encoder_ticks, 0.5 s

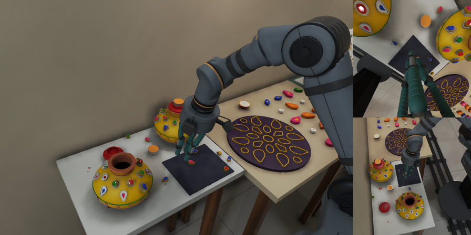R joints 69 -81 32 102 -8 40 -87, 536 -47 845, 19 7 -98, 98 -6 18, 23. Torso joints 667. Base. Camera 69 353 1426, 64 -49 -59, -56 -82 7
2829,1127,2407,3213,1962,2506,1055,23,667,0,0,2048

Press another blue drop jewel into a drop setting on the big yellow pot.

2755,1298,2509,3087,1893,2644,1177,23,667,0,0,2048
